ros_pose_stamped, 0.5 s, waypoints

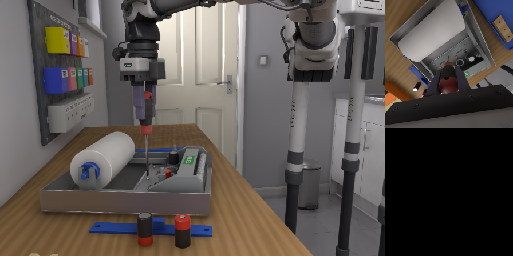R 629 -113 180, -1 0 -100, -80 -60 1, 31. Base. Camera 861 564 278, -45 -87 -19, -89 46 -1
pose: {position: {x: 0.6295, y: -0.1135, z: 0.1799}, orientation: {x: 0.895, y: -0.445, z: -0.002, w: 0.003}}
gripper: {position: 0.0305}
base: {forward: 0.0000, left: 0.0000, turn_left: 0.000}

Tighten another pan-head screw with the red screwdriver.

pose: {position: {x: 0.6282, y: -0.1158, z: 0.1793}, orientation: {x: 0.993, y: 0.116, z: -0.002, w: 0.001}}
gripper: {position: 0.0209}
